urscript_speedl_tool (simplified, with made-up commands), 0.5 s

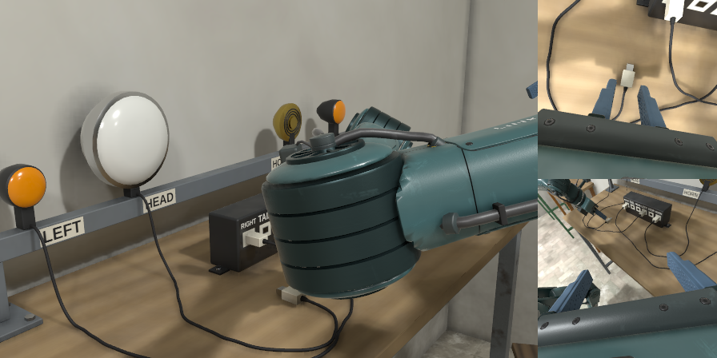R 464 117 945, -84 50 -22, -26 -2 96, 110. L 45 310 709, -35 87 33, 67 -1 74, 33. Camera 361, 0 26 97, 100 1 0

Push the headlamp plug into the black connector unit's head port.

right: speedl(in_tool([0.000, 0.000, 0.000, 0.00, 0.00, 0.00]), a=5)
right: rq_move(0)
left: speedl(in_tool([-0.002, 0.001, 0.064, 0.00, 0.00, 0.00]), a=5)
left: rq_move(179)
